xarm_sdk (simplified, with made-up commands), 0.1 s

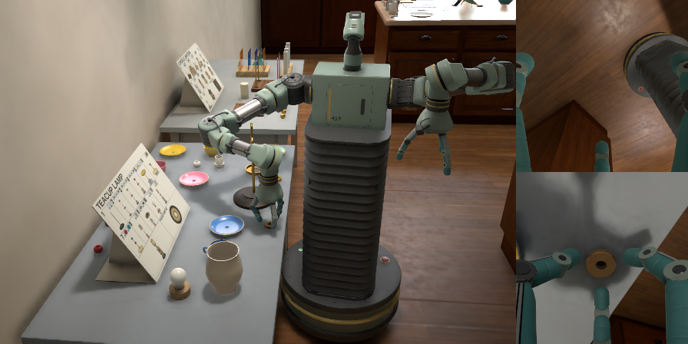R 452 -225 766, 0 0 -100, 0 100 0, 51, tips 0 -34 147, 29 17 147, -29 17 147. L 503 258 1071, 0 0 -100, 0 -100 0, 142, tips 0 82 147, 71 -41 147, -71 -41 147. Base. Camera 1844 98 1704, -86 -22 -47, -24 97 -3
right.set_servo_cartesian([451.6, -225.4, 766.3, 179.9, -0.2, 179.9])
right.set_gripper_position(306)
right.move_thumb(0.0, -33.7, 146.5)
right.move_index(29.1, 16.6, 146.7)
right.move_middle(-29.1, 16.6, 146.7)
left.set_servo_cartesian([503.3, 258.5, 1070.6, 180.0, 0.1, 0.0])
left.set_gripper_position(850)
left.move_thumb(0.0, 82.0, 146.6)
left.move_index(71.1, -41.0, 146.5)
left.move_middle(-71.1, -41.0, 146.5)
base.move(0.0, 0.0, 0.0)

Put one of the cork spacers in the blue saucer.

right.set_servo_cartesian([451.5, -225.5, 760.5, 179.9, -0.2, 179.9])
right.set_gripper_position(307)
right.move_thumb(0.0, -33.6, 146.3)
right.move_index(29.9, 16.5, 146.6)
right.move_middle(-29.9, 16.5, 146.6)
